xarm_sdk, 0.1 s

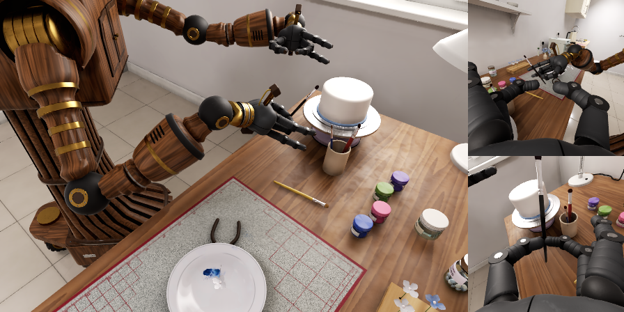R 641 -289 195, 85 37 -36, 32 -93 -20, 0, tips 0 -12 129, 23 77 145, 0 6 131, -23 87 141. L 670 -110 295, -26 -97 0, -97 26 0, 20, tips 0 20 129, 23 -103 129, 0 -18 131, -23 -103 129. Camera 431 -948 668, 7 74 -67, 100 -9 1
right.set_servo_cartesian([641.4, -288.6, 194.9, -150.7, -65.5, -8.0])
right.set_gripper_position(0)
right.move_thumb(0.0, -11.7, 128.8)
right.move_index(23.0, 77.5, 144.9)
right.move_middle(0.0, 5.9, 130.9)
right.move_ring(-23.0, 87.0, 141.3)
left.set_servo_cartesian([670.4, -110.4, 295.1, -146.5, -89.7, -138.6])
left.set_gripper_position(132)
left.move_thumb(0.0, 19.6, 128.6)
left.move_index(23.0, -102.8, 128.8)
left.move_middle(0.0, -17.7, 130.7)
left.move_ring(-23.0, -102.8, 128.8)

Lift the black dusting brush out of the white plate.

right.set_servo_cartesian([640.0, -250.6, 208.6, -143.6, -72.8, -9.6])
right.set_gripper_position(3)
right.move_thumb(0.0, -7.6, 126.5)
right.move_index(23.0, 77.6, 144.9)
right.move_middle(0.0, -0.7, 126.8)
right.move_ring(-23.0, 86.9, 141.4)
left.set_servo_cartesian([670.6, -110.7, 295.0, -145.6, -89.7, -139.5])
left.set_gripper_position(133)
left.move_thumb(0.0, 19.5, 128.7)
left.move_index(23.0, -102.9, 128.7)
left.move_middle(0.0, -17.7, 131.0)
left.move_ring(-23.0, -102.9, 128.7)
